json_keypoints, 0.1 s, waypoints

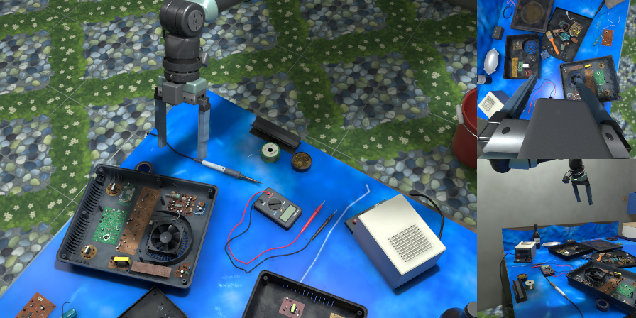R 555 324 1083, 18 48 -86, 78 -60 -16, 80. Camera 529 906 1916, -7 -53 -84, -98 20 -4
{"arm": {"points": [533.0, 266.3, 1185.5, 515.9, 353.7, 1090.8, 594.4, 294.0, 1074.3]}}

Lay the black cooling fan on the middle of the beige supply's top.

{"arm": {"points": [554.1, 249.7, 1175.3, 535.8, 334.8, 1078.7, 623.0, 286.4, 1071.2]}}
